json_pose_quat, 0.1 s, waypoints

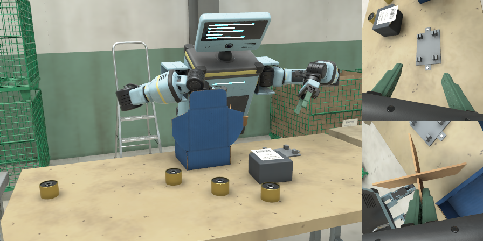R 430 -150 163, -18 59 -79, 78 -40 -48, 2. L 459 208 174, 34 -60 -73, -83 17 -53, 70. Base. Camera 1756 -707 501, -93 27 -24, 28 96 -3
{"right": {"position": [0.430, -0.150, 0.163], "rotation": [0.317, -0.836, -0.444, -0.062], "gripper": 0.002}, "left": {"position": [0.459, 0.208, 0.174], "rotation": [0.031, 0.527, -0.765, 0.369], "gripper": 0.070}, "base": [0.000, 0.000, 0.000]}

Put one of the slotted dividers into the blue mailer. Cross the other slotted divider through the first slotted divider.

{"right": {"position": [0.431, -0.182, 0.153], "rotation": [0.292, -0.805, -0.506, -0.098], "gripper": 0.000}, "left": {"position": [0.457, 0.215, 0.168], "rotation": [0.057, 0.590, -0.730, 0.341], "gripper": 0.075}}
